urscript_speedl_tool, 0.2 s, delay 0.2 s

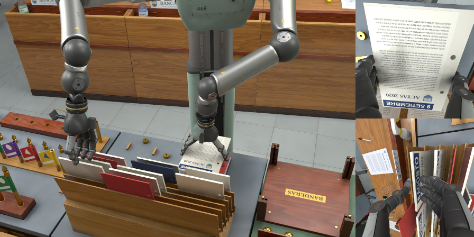R -342 817 869, -10 95 -29, 31 30 90, 22, tips 0 -21 145, 23 19 146, 0 19 146, -23 19 147. L 38 1047 1099, -4 100 3, 94 4 -34, 126, tips 0 82 141, 23 -81 142, 0 -81 143, -23 -81 143. Base. Camera 1165, -4 62 78, 100 6 0

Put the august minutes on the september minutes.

speedl(in_tool([0.000, 0.000, 0.000, 0.00, 0.00, 0.00]), a=5) # right
rq_move(211) # right
set_thumb([0.000, 0.000, 0.000]) # right
set_index([0.000, 0.000, 0.000]) # right
set_middle([0.000, 0.000, 0.000]) # right
set_ring([0.000, 0.000, 0.000]) # right
speedl(in_tool([0.000, 0.000, 0.000, 0.00, 0.00, 0.00]), a=5) # left
rq_move(0) # left
set_thumb([0.000, 0.000, 0.000]) # left
set_index([0.000, 0.005, 0.005]) # left
set_middle([0.000, 0.000, 0.000]) # left
set_ring([0.000, 0.000, 0.000]) # left
set_base([0.000, 0.000, 0.00])
